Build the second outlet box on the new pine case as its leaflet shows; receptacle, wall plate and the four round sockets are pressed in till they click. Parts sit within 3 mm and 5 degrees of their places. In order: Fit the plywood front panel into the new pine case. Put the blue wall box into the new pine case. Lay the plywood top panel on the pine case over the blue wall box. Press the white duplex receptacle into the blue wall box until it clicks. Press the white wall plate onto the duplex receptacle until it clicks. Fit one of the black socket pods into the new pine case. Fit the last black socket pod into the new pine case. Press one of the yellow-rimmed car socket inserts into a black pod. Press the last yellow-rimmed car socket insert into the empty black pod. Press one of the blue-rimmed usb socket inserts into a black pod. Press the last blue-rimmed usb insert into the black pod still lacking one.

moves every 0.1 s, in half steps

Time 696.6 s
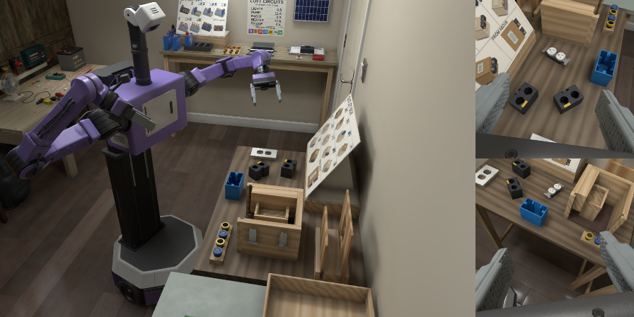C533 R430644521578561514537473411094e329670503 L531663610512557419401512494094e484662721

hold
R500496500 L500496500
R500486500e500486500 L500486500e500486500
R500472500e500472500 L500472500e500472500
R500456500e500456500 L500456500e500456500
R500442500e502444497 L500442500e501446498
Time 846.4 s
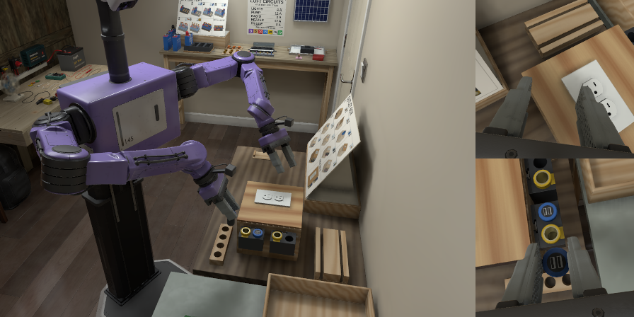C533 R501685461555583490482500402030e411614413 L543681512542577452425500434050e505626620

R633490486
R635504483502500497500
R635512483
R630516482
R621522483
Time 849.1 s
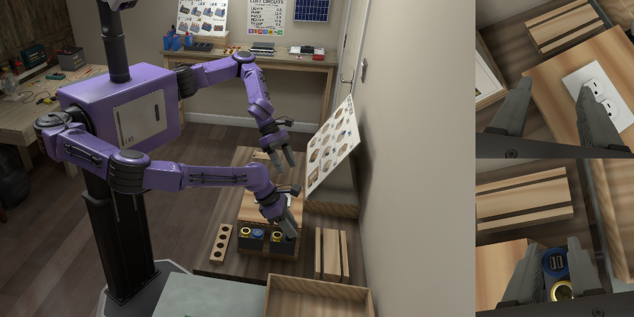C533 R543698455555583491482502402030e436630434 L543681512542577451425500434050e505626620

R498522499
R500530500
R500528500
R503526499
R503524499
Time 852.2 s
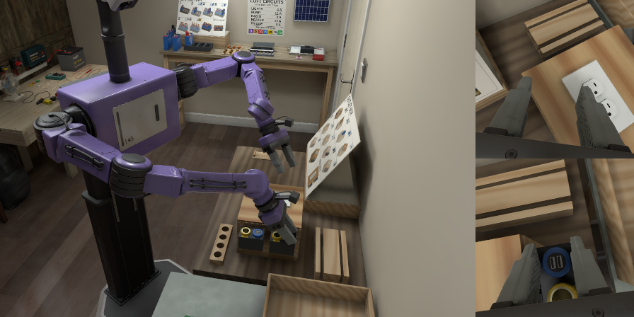C533 R543704455556582491482502402036e436634434 L543681512542577451425500434050e505626620

hold
L500500500
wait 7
R500502500
hold
hold
R501484498
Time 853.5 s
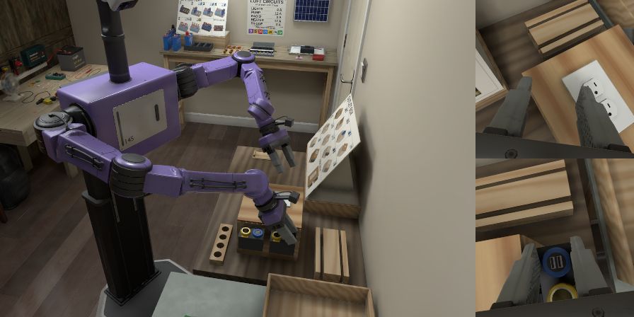C533 R543704455556582491482502402036e436634434 L543681512542577451425500434050e505626620

R498464499
R494436501
R484420506
R465412520
R445412531502500501511
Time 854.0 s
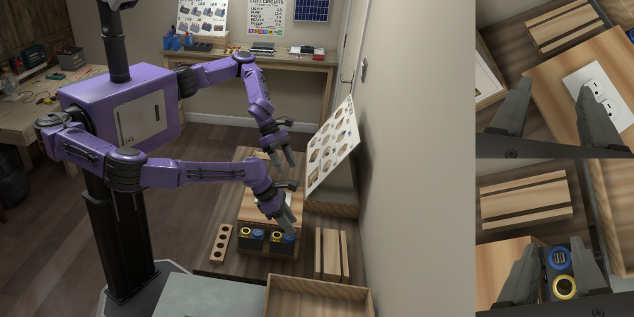C533 R541692456556582491482502402036e434626431 L543681512542577451425500434050e505626620

R431414541
R426416544500500500524
R432424543
R440434539499500502519
R451448530
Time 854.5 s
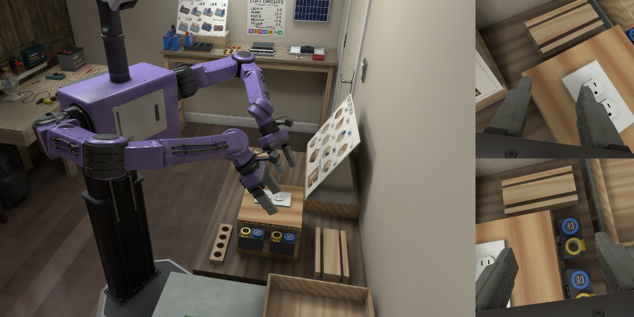C533 R528676464556582491482502402090e427614425 L543681512542577451425500434050e505626620

R463460523
R475474515
hold
hold
hold
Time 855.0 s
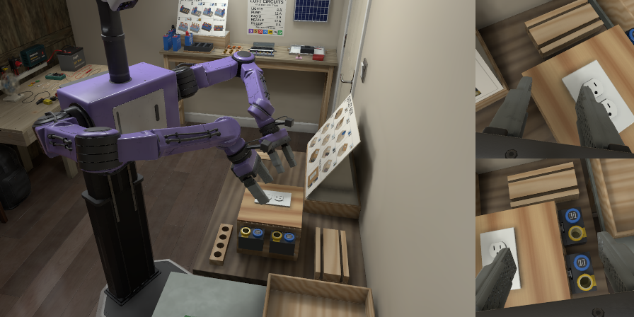C533 R523670467556583491482501402090e425610424 L543681512542577451425500434050e505626620

hold
hold
hold
hold
hold
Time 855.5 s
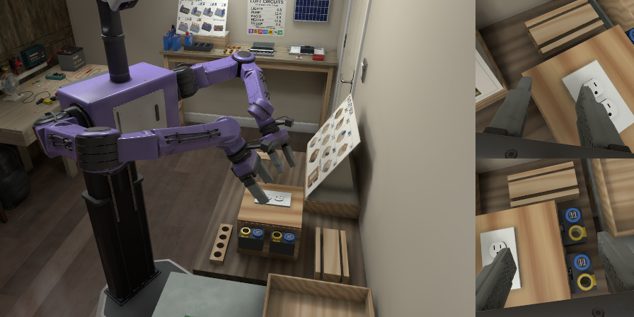C533 R523670467556583491482501402090e425610424 L543681512542577451425500434050e505626620

hold
hold
hold
hold
hold
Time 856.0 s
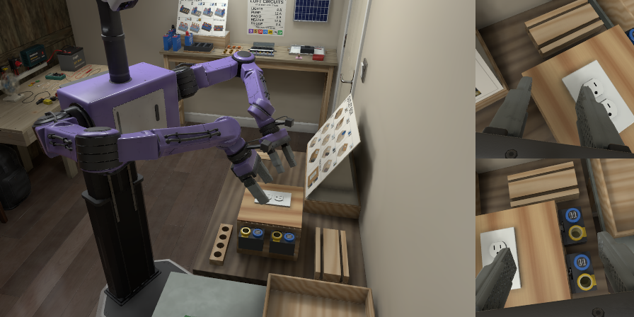C533 R523670467556583491482501402090e425610424 L543681512542577451425500434050e505626620

done
